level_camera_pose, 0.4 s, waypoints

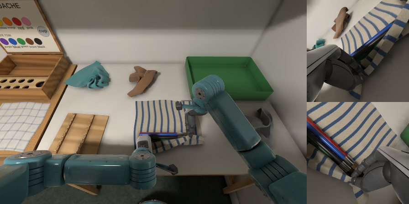R 145 532 261, 1 79 -62, -1 62 79, 0, tips 15 45 122, 19 55 125, 4 52 124. L -28 582 206, 0 100 3, 15 3 -99, 0, tips 15 -45 122, 21 -57 125, 4 -55 123. Base. Head 0 52. Camera 597, 0 78 62, 100 0 0
R536633315501579438499562579000t500500500i500500500m500500500 L493646302500600503515503401000t500500500i500500500m500500500 B500500500 E500500

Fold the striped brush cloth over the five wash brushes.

Rt503519491i500485493m500495498 L492644302500600496514496401000t502483492i499515494m500504498
